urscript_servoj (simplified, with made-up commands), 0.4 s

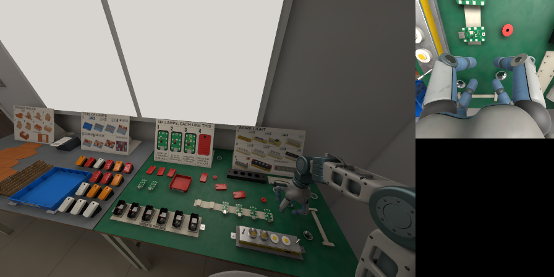R joints 79 -82 14 112 -1 55 51, 441 -139 79, -1 1 -100, 69 -73 -1, 56, tips 0 -37 157, 37 0 158, 0 37 158, -37 0 158. Torso joints 522. Base. Camera 28 177 712, 81 13 -57, 15 -99 0
servoj([1.3795, -1.4365, 0.2444, 1.9515, -0.0160, 0.9546, 0.8849])
rq_move(166)
set_thumb([0.000, -0.037, 0.157])
set_index([0.037, 0.000, 0.158])
set_middle([0.000, 0.037, 0.158])
set_ring([-0.037, 0.000, 0.158])
set_torso([0.522])
set_base([0.000, 0.000, 0.0000])

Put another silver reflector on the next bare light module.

servoj([1.3561, -1.2954, 0.4432, 1.7720, -0.0042, 0.9268, 0.7581])
set_index([0.038, 0.000, 0.158])
set_middle([0.000, 0.038, 0.158])
set_ring([-0.038, 0.000, 0.158])
set_base([0.000, 0.000, -0.0001])
